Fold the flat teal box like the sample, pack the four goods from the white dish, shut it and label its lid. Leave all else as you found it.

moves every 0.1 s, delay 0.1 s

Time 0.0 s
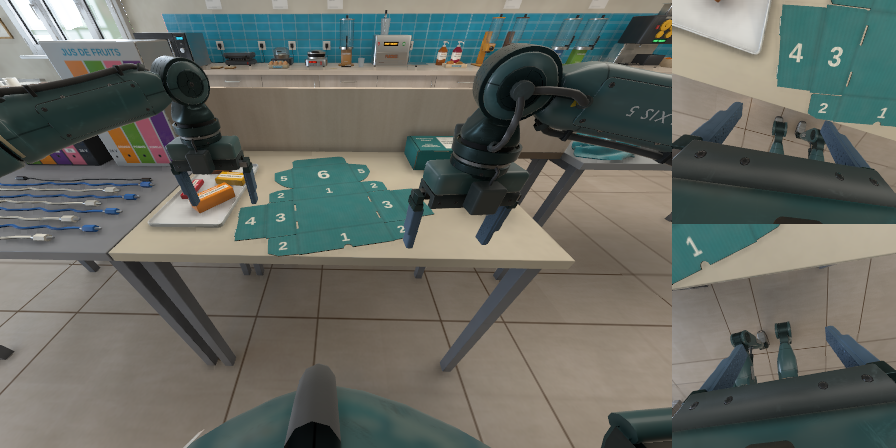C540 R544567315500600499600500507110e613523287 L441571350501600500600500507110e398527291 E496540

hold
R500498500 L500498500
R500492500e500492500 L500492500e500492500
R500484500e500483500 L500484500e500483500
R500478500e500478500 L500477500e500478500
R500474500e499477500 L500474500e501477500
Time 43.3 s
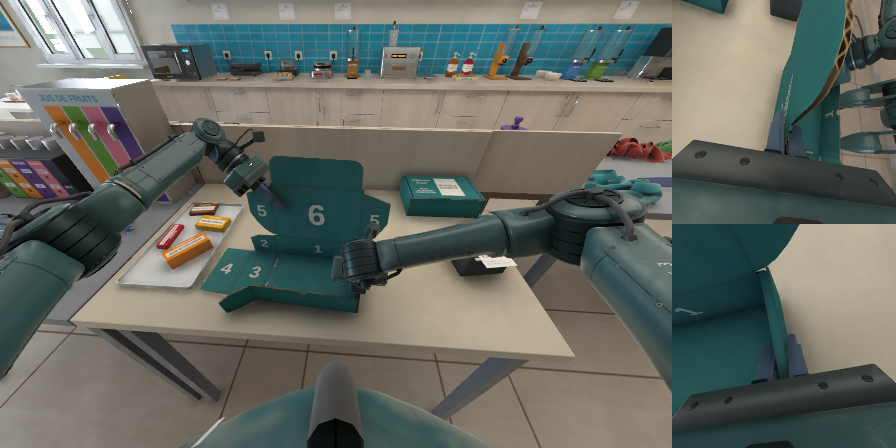C540 R515622339507587549599500486010e582550306 L467585366569570482487487402002e412555303 E500540

R498498501501500500495
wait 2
R497497501
hold
R497496501
R497495502
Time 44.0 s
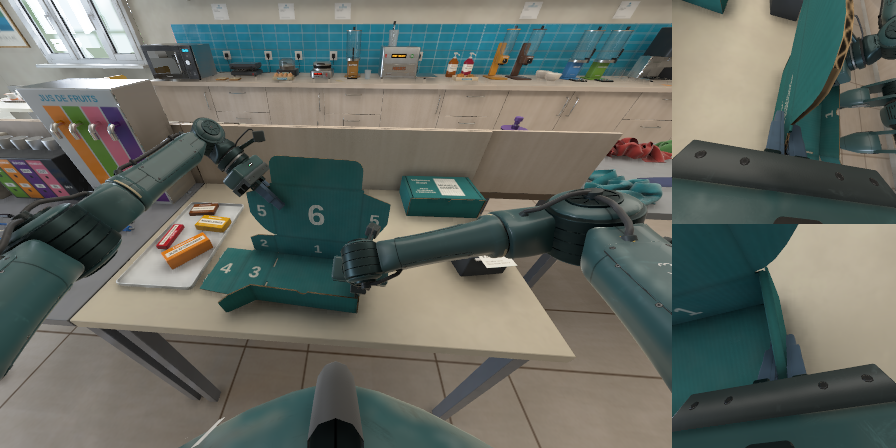C540 R515622338507587549599500486008e582550306 L467585366569570482487487402002e412555303 E500540

R497494502
R497493502
R497493501
hold
hold
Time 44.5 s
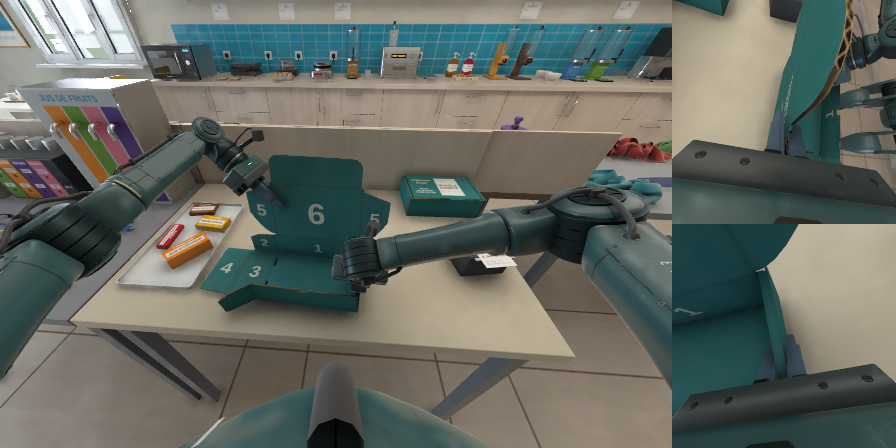C540 R515621338507587549599499486008e582550306 L467584366569570482487487402002e412555303 E500540

hold
R498498502501499501509
R500501502
R500506501
R499510501
R499512501
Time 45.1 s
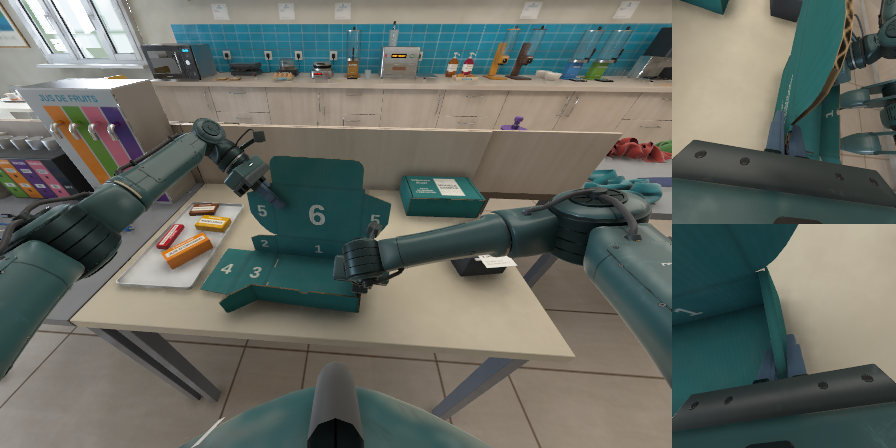C540 R515622339506587549599500487009e583550306 L467585365569570482487487402002e412555303 E500540

R499515500
R499517500
R499518500
hold
R500516501502500499500
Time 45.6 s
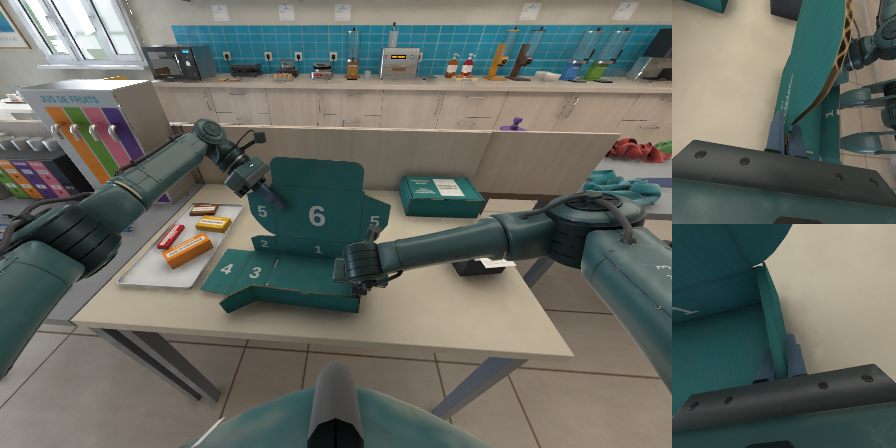C540 R515624339506587548599501487009e583552306 L467585366569571482487488402002e412555304 E500540

hold
hold
R500508501502500499490 L502499500499500500511
R500502501 L501497501
R500500501 L493490503
L483481504
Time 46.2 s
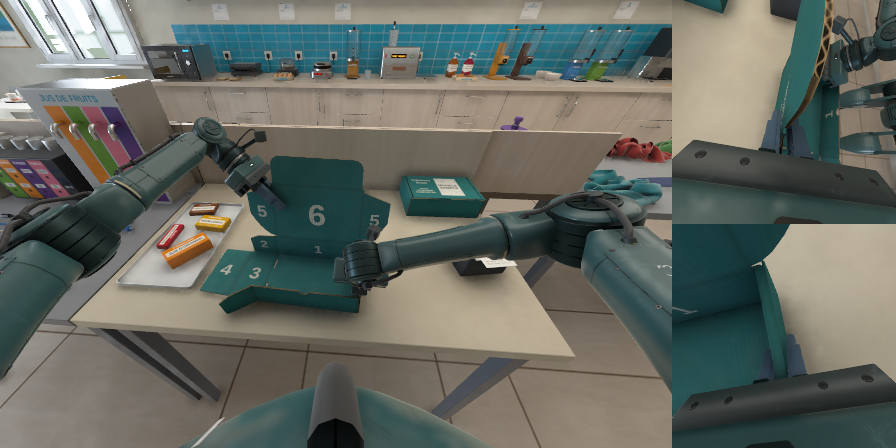C540 R515624338506588548599500487009e583551306 L468585365568571482487487402013e412555303 E500540

L473474507
L468470509
L467468510
L469471508
L478485498499498500500
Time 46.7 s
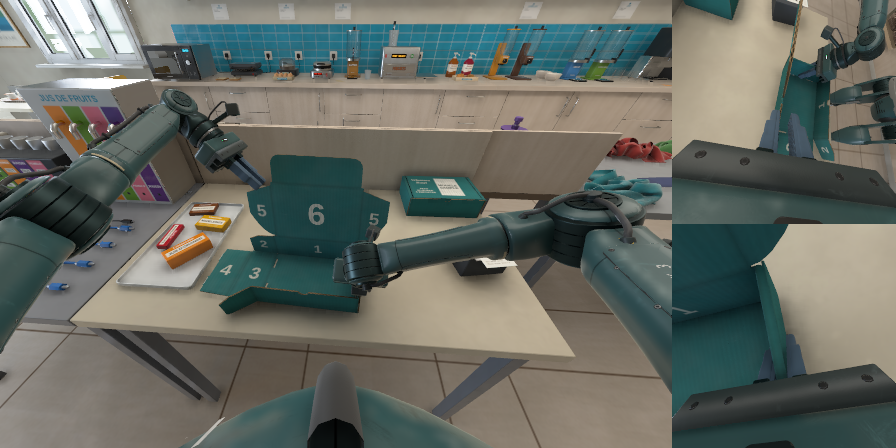C540 R515624339506587549599500487008e582551306 L453570369569570482487487402013e414544305 E500540

L486499487499496501500e465508485
L488506482499495500500e458515480
L489505481499495499500
R503501500 L488507478499494500500
R511500500 L484511468498492500500
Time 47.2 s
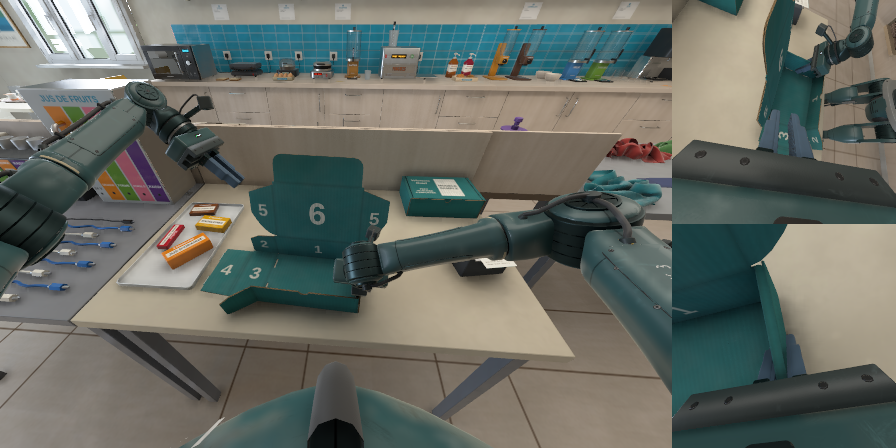C540 R515624339506587549599500487008e582551306 L444568363570570486494485401013e401546299 E500540

R519500500 L485516460498490499500
R522500500 L494522457498489499500
R519501500 L504527457497489500500
R510502501 L509529459497489500500
R503503501 L511530460498489499500e476498456
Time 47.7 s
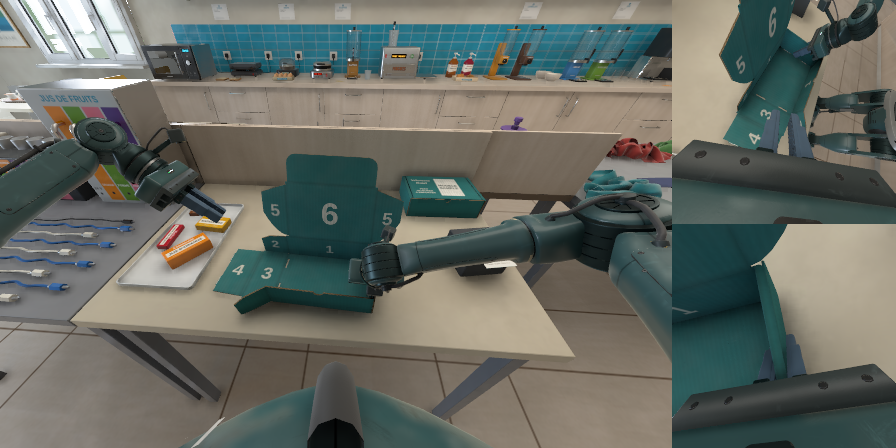C540 R524624338506587549599500487008e590550303 L440578343571570497513482403013e379555275 E500540

L511530460498489499500
L511530460498489500500
L511530460498489500500
L511530461498489499500
L512534464497488499500
